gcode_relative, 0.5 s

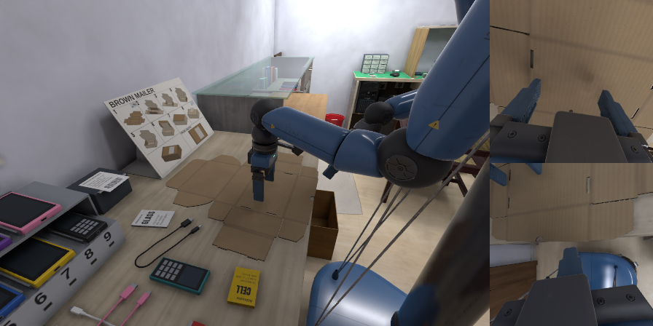R 258 -91 858, 48 37 -80, 19 -93 -31, 0. L 430 39 858, 0 0 -100, 0 -100 0, 94. Base. Camera 266 567 1266, 34 -79 -51, -93 -37 -3

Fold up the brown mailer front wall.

T1 G91 G1 X-2.2 Y0.2 Z-1.3 A0.0 B0.0 C0.0 S0.3
T2 G91 G1 X0.2 Y-2.3 Z-1.8
